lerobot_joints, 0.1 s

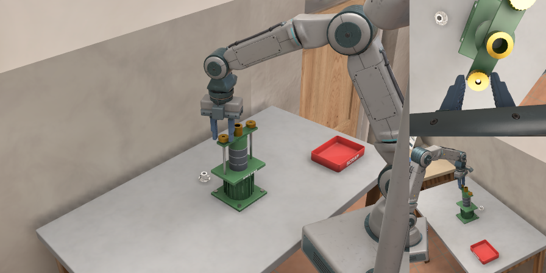R joints -30 22 13 95 -5 64 83, 442 328 1026, 0 0 -100, -61 -79 0, 37. Torso joints 481. Camera -646 733 1719, 82 -26 -51, -34 -94 -6
{"j1.pos": -30.3, "j2.pos": 21.7, "j3.pos": 13.4, "j4.pos": 95.2, "j5.pos": -5.4, "j6.pos": 63.7, "j7.pos": 82.9, "grip.pos": 34, "t1.pos": 481.5}

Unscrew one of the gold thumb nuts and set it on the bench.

{"j1.pos": -34.4, "j2.pos": 21.5, "j3.pos": 8.0, "j4.pos": 95.2, "j5.pos": -3.1, "j6.pos": 63.5, "j7.pos": 108.1, "grip.pos": 34, "t1.pos": 481.5}
